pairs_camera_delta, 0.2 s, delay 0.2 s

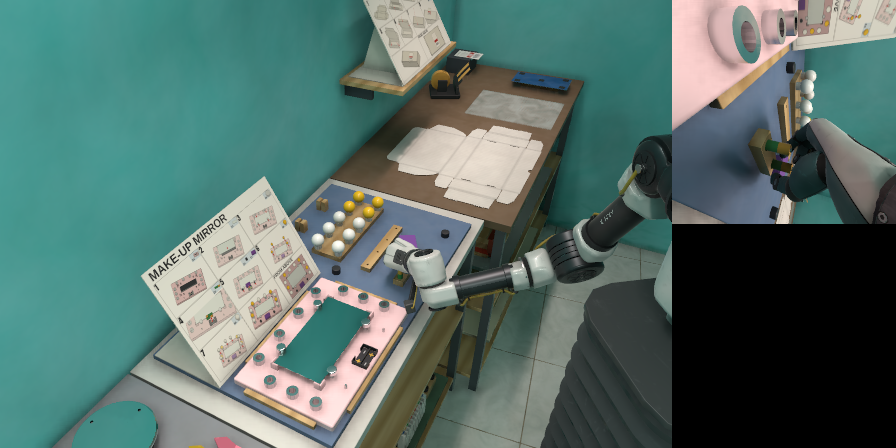R 187 102 1483, 40 11 91, -87 -28 41, 13, tips 15 27 124, 15 66 125, 6 44 74, -10 40 66, -21 39 60. Base. Camera 1024, -3 -80 -60

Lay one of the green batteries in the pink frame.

position x=+1 y=+1 z=+4 rotation rx=+0.0 ry=-0.1 rz=+0.0 grip=-8 thumb thumb_x=+0 thumb_y=+6 thumb_z=+0 index index_x=+0 index_y=-4 index_z=+0 middle middle_x=+0 middle_y=+0 middle_z=+1 ring ring_x=+0 ring_y=+0 ring_z=+1 little little_x=+1 little_y=+0 little_z=+0 | base forward=+0 left=+0 turn_left=+0.0
